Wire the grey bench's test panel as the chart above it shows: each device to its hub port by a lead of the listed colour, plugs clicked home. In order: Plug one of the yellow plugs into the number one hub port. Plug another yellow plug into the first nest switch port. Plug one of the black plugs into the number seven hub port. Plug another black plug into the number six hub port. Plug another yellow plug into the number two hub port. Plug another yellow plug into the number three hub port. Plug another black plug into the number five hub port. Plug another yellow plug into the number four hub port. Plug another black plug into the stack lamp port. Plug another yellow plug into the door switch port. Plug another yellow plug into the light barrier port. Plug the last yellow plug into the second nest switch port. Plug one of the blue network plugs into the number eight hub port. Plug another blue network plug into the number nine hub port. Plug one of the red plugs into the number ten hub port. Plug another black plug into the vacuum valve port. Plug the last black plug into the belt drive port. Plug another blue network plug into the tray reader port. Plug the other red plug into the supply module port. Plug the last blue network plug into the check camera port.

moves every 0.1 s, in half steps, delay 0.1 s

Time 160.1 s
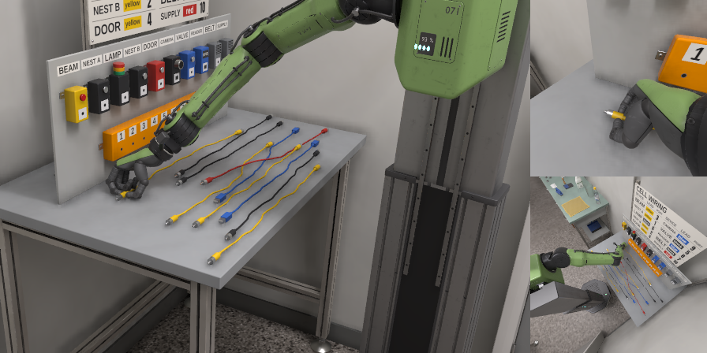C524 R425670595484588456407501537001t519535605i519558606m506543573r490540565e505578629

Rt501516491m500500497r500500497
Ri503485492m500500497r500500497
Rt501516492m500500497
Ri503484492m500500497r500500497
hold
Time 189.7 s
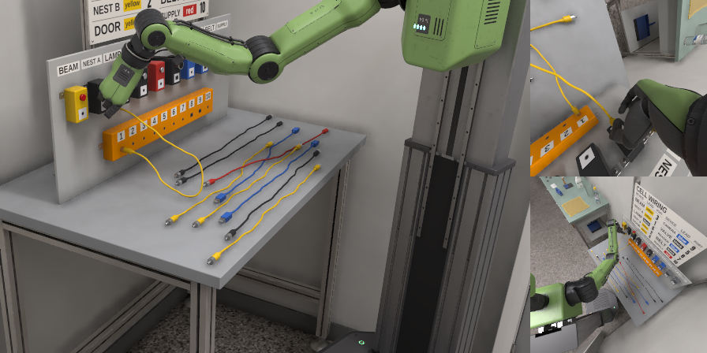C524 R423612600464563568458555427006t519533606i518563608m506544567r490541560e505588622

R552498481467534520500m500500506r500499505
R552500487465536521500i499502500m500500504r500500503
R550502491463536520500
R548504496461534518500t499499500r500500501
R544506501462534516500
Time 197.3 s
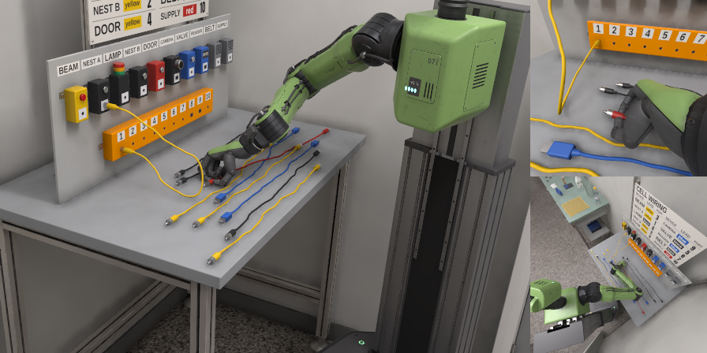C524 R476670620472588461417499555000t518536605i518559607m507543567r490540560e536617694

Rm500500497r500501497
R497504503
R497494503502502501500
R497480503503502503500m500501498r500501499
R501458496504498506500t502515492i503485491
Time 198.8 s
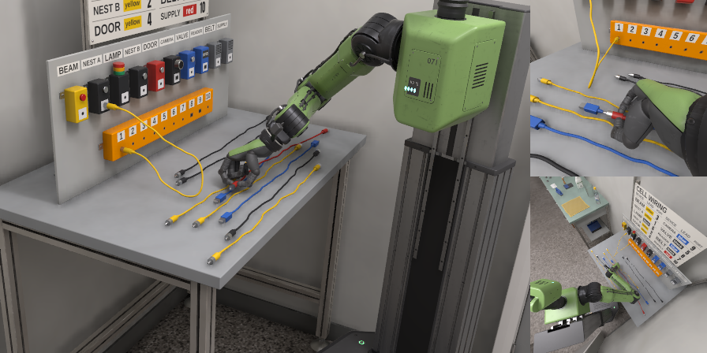C524 R492668611484589457410505543002t518535606i518559608m507545563r490543555e545626691

Rt501508496i502491496
Rt501510496i502490496
Rt501512494i502488494
Rt501514493i501486493
Rt501516492i501485492
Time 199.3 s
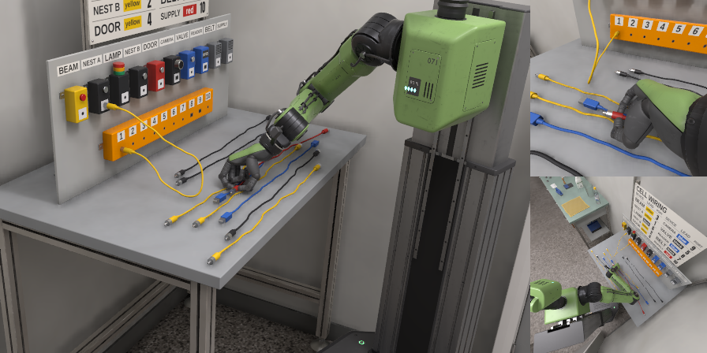C524 R492669611485589456410506543002t518535605i521558607m507545563r490543555e546626691

Rt502517490i500483490
Rt502518490
hold
Ri503483490
hold
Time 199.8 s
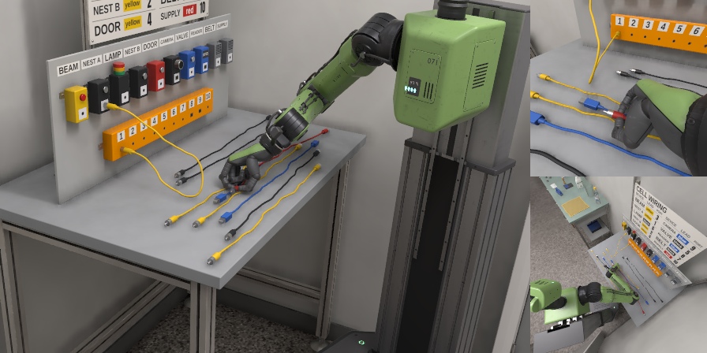C524 R492669610485589456410506542000t517536605i519558607m507545563r490543555e546626691

hold
hold
hold
Rt503515492i503485492m500500501r500500501
Rt502507497i501493497m500499505r500499505
Rt501498501i500502500m500498508r500498506
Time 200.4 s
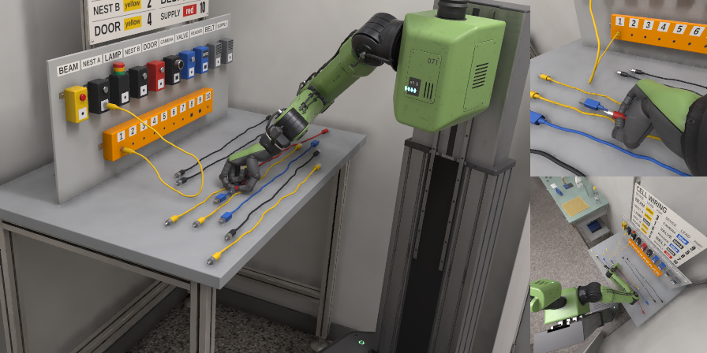C524 R492669610485589456410506542001t517536605i519558607m507545564r490543557e546626691

Rt500495501i499504501m500500506r500496508
Rt500495501i499505501m500500503r500498507
Rt500496501i499505502m500500502
R498498506502500501500i499505502m500500502
R499486508t500498502i499505503m500500502
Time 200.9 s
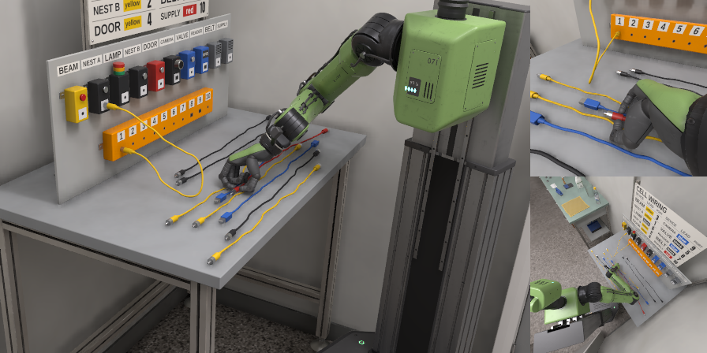C524 R492669611485589457410505542008t518530606i518563607m507544571r490540566e546626692

R505474517503502503500t500499501i499505502m500500502
R512468526506504502500t500501500i500501500m500500503
R501466532512502507500i500498499
R476462531519496513500t500500499i500499499
R445472527523490517500t500498500i500501500
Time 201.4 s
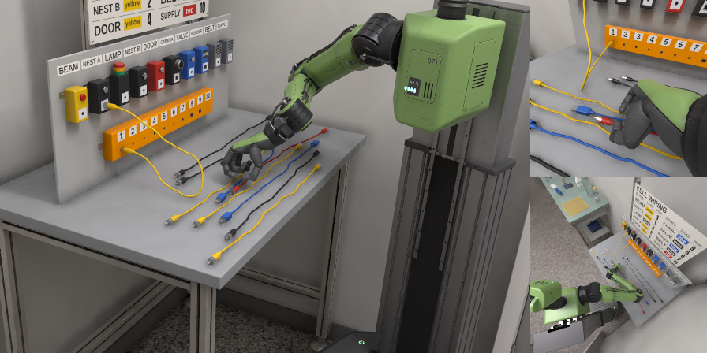C524 R491661617479591464410497543008t518531606i518564608m507544574r490540566e534611697

R424490521526488516500
R423508518521490512500t500498500i500501500
R437520515512492507500
R455524511
R472522507502498501500
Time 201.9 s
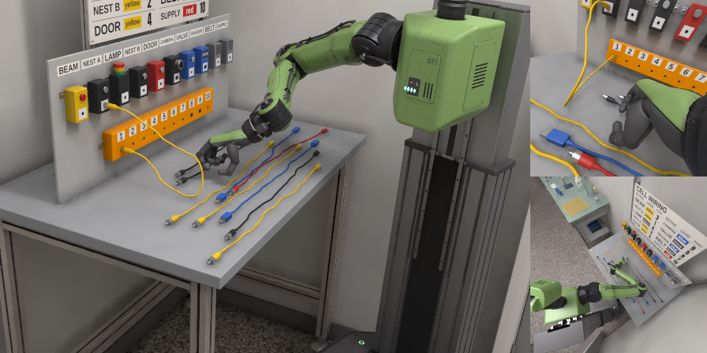C524 R475664622474594476407483534011t518529606i518566608m507544575r490540566e528605696

R486514503
hold
R498500499
R500498500500500500500
R500500500
hold
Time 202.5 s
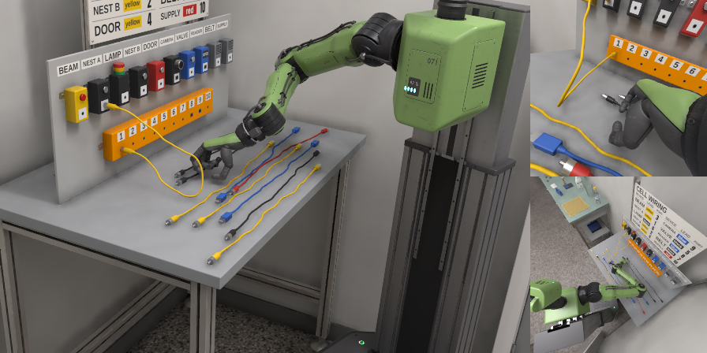C524 R473666623474594476407483533011t518529606i518565608m507544575r490540566e528606695

R500496500
R500486500e500486500
R500474500e503476499
R500460500e503464499
R500450500e496450500
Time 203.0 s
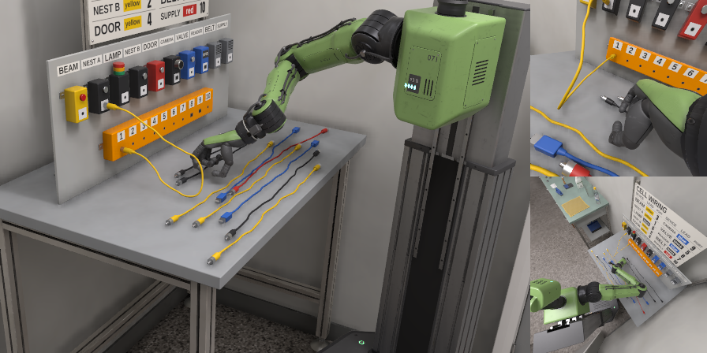C524 R473662623474594476407483533011t518529606i518565608m507544575r490540566e528601695

R500440500e489436500
R500440500e489436500
R500448500e496446500
R500452500e500452500
R500454500e500456500
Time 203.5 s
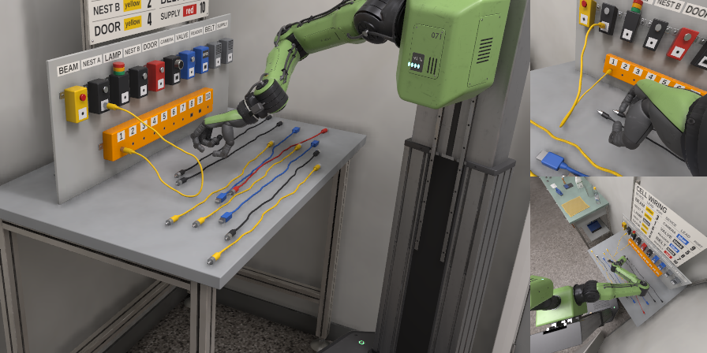C524 R473648623474594476407482533011t518529606i518565608m507544575r490540566e527587696

R498450499e498452499
R498450499e498452499
R500450500e498452499
R501452498e500454500
R500452500e500452500
